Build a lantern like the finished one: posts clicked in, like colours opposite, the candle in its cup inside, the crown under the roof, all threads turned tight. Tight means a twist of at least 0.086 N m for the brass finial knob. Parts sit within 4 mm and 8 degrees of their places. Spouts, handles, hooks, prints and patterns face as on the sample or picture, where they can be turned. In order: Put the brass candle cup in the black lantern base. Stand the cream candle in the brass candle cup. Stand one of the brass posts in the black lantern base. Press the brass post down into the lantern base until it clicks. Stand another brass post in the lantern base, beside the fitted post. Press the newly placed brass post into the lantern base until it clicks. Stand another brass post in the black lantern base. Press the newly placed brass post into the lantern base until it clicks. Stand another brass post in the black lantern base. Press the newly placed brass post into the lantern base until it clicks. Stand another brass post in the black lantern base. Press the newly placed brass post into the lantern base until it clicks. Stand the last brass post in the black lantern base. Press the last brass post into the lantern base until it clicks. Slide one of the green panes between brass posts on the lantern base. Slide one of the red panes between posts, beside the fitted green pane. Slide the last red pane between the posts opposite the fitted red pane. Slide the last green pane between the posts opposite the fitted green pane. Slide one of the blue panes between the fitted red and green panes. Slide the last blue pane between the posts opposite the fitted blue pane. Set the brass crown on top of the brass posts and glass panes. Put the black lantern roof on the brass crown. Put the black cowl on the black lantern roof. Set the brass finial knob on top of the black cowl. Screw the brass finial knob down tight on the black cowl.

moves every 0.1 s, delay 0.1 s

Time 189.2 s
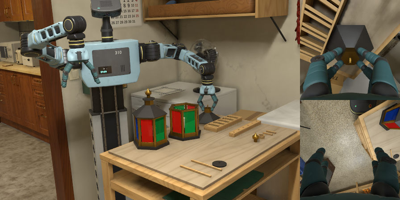C514 R427560588500600500595500532112t519434631i519566631m481566631r481434631e368525633 L574632723500600501404500527030t519523631i519477631m481477631r481523631e538558788

Lt500495500i500506500m500506500r500494500
Lt500495500i500506500m500506500r500494500
Lt500497500i500506500m500506500r500494500
Lt500494498i500509497m500509497r500491497
Lt500485493i500523489m500523489r500476489
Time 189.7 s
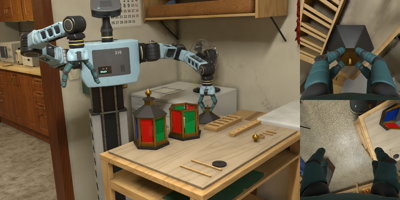C514 R427560588500600500595500532112t519434631i519566631m481566631r481434631e368525633 L574632723500600500404500527021t519519632i519481632m481481632r481519632e538558788

Lt500476488i500535479m500535479r500464479
Lt500475487i500537477m500537477r500463477
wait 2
Lt499477488
L499497500
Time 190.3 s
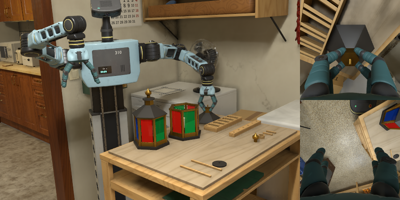C514 R427560589500600500595500532112t519434631i519566631m481566631r481434631e368525633 L574632723500600501404500528017t519516630i519483631m481483631r481517631e538558788

L499490501
L499480501
L499460501e494498505
L498441500e494497505
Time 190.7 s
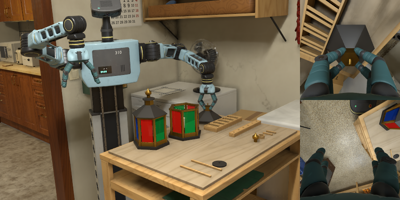C514 R427560588500600500595500532112t519434631i519566631m481566631r481434631e368525633 L574627723500600500404500527017t519516630i519483631m481483631r481517631e537557789

L495426496500498500500e498500502
L491421490500496500500e506495497
L482425478500493500500e518485488
L472435464500489500500e529474479
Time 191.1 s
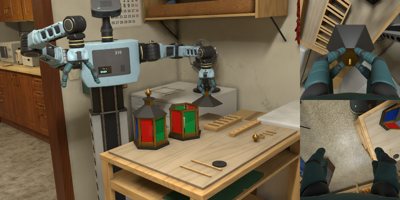C514 R427560589500600500595500532112t519434631i519566631m481566631r481434631e368525633 L572602720501600500403501524017t519516630i519483631m481483631r481517631e538555789

L461451450500485501500e539476468
L453466440500482501500
L449478435500480501500
L447484433500479501500
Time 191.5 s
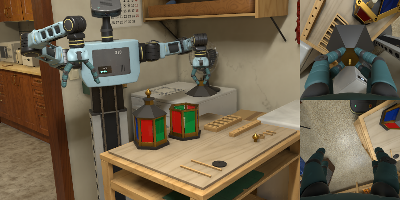C514 R427560588500600500595500532112t519434631i519566631m481566631r481434631e368525633 L561589704501600500400501508017t519516630i519483631m481483631r481517631e547550781

L447486432499478501500
L447489433499478500500
L450499438499480500500
L456511446499483500500
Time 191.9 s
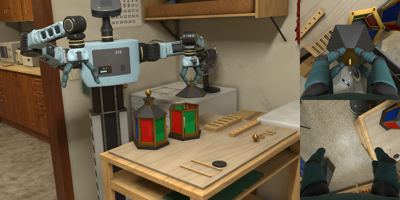C514 R427560588500600500595500532112t519434631i519566631m481566631r481434631e368525633 L545585682501600501401501484017t519516630i519483631m481483631r481517631e563547757

L469520463499488501500
L482522480
L492516493
Lt499478489
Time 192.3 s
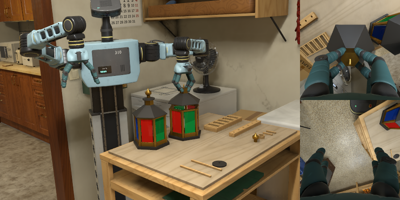C514 R427560588500600500595500532112t519434631i519566631m481566631r481434631e368525633 L536591669500600501404501471017t519516630i519483631m481483631r481517631e567549738

L499503501
hold
hold
hold
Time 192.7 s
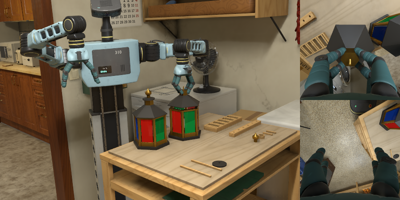C514 R427560588500600500595500532112t519434631i519566631m481566631r481434631e368525633 L536593669500600500404500471017t519516630i519483631m481483631r481517631e567549738

L499500501500500499500
L499502502501500498500
L498503501
L498503501
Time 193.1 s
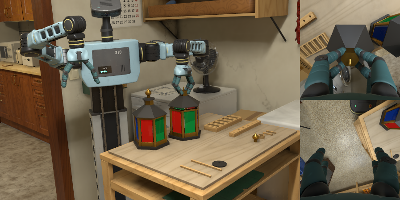C514 R427560589500600500595500532112t519434631i519566631m481566631r481434631e368525633 L536594669501600501404502471017t519516630i519483631m481483631r481517631e567549737

L499503501
L499504501
L499505501
L499505501
